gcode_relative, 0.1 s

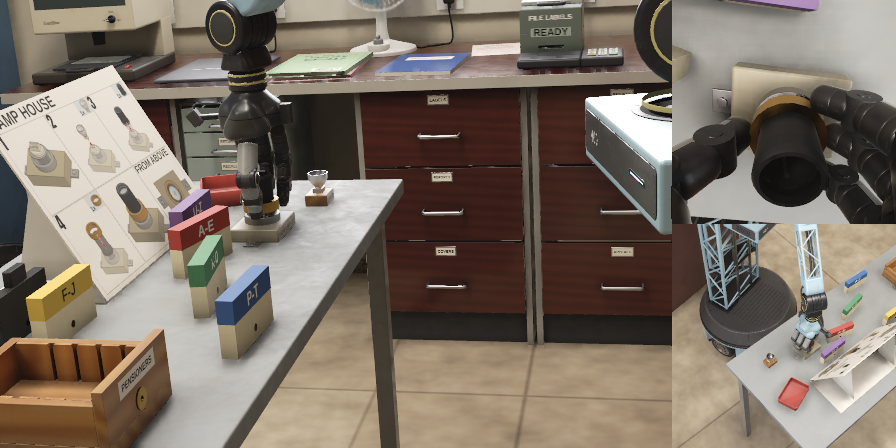R 636 -380 860, -1 0 -100, -17 -99 0, 51, tips 0 -35 176, 30 27 176, 0 39 178, -30 25 177. Camera 493 1341 1337, 1 -96 -29, -100 1 -8

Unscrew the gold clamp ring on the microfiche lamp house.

G91 G1 X-0.9 Y-0.7 Z0.1 A0.0 B-0.1 C11.3 S36.4
